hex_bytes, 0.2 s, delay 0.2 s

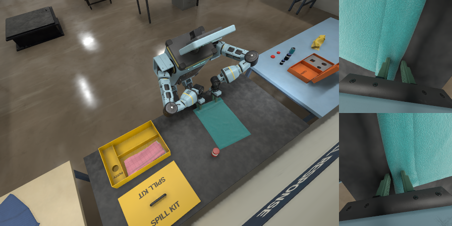R 205 1156 777, 12 97 -21, 50 -24 -83, 30. L 357 1155 854, 13 97 -21, -49 25 84, 29. Base. Camera 1973, -5 85 53, 100 6 0

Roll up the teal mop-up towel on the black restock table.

7FD8158067D17FA7FBCA58027F08068207FB7F8C8F805801800
